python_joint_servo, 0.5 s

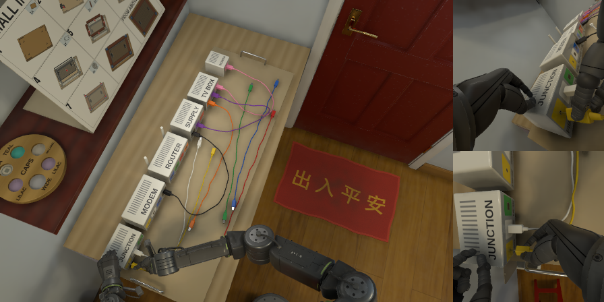R joints 63 -3 -76 57 48 -62 172, 622 135 51, 48 74 -47, 0 -54 -84, 2, tips 11 29 104, 14 49 106, 5 38 52, -9 36 47, -19 35 42. L joints 78 41 -104 74 10 -5 79, 691 164 88, 42 -24 -88, -76 43 -48, 0, tips 14 -35 102, 13 -51 105, 6 -37 62, -8 -34 55, -18 -33 50. Torso joints 730. Base. Camera 309 81 1397, 26 -33 -91, -74 -67 3
right.servo_j([1.108, -0.049, -1.321, 0.997, 0.834, -1.090, 3.001])
right.gripper.move(0.002)
right.move_thumb(0.011, 0.029, 0.104)
right.move_index(0.014, 0.049, 0.106)
right.move_middle(0.005, 0.038, 0.052)
right.move_ring(-0.009, 0.036, 0.047)
right.move_little(-0.019, 0.035, 0.042)
left.servo_j([1.370, 0.713, -1.817, 1.298, 0.173, -0.090, 1.386])
left.gripper.move(0.000)
left.move_thumb(0.014, -0.035, 0.102)
left.move_index(0.013, -0.051, 0.105)
left.move_middle(0.006, -0.037, 0.062)
left.move_ring(-0.008, -0.034, 0.055)
left.move_little(-0.018, -0.033, 0.050)
torso.move(0.730)
base.move(0.000, 0.000, 0.000)

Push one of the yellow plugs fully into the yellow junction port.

right.servo_j([1.139, -0.064, -1.364, 0.949, 0.886, -1.058, 2.994])
right.gripper.move(0.000)
right.move_thumb(0.017, 0.057, 0.091)
right.move_index(0.018, 0.023, 0.092)
right.move_little(-0.018, 0.035, 0.043)
left.servo_j([1.353, 0.705, -1.816, 1.281, 0.168, -0.082, 1.383])
left.gripper.move(0.037)
left.move_thumb(0.014, 0.005, 0.104)
left.move_ring(-0.008, -0.033, 0.055)
left.move_little(-0.018, -0.033, 0.051)
torso.move(0.729)
